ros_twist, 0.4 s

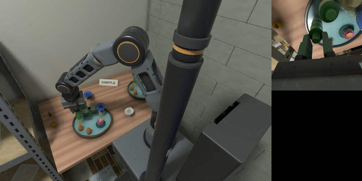R 411 260 127, 14 -5 -99, -34 -94 0, 26. Base. Camera -175 357 704, 59 -48 -65, -61 -79 4

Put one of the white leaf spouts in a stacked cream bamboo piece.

twist: {linear: {x: 0.042, y: -0.007, z: 0.099}, angular: {x: 0.01, y: 0.02, z: -0.13}}
gripper: {position: 0.066}
cmd_vel: {linear: {x: 0.000, y: 0.000}, angular: {z: 0.000}}
